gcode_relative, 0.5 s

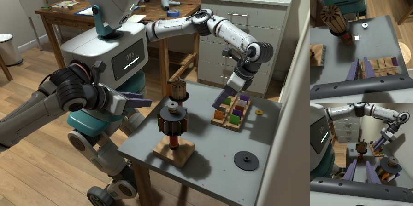R 306 -158 184, 21 81 -54, 97 -25 0, 36. L 485 76 71, -43 -1 -90, -1 100 -1, 20. Base. Camera 686 -653 652, -44 65 -61, 86 51 -7

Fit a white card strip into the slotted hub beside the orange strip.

T2 G91 G1 X-0.1 Y0.1 Z-12.3 A0.3 B-0.1 C0.0 S0.0
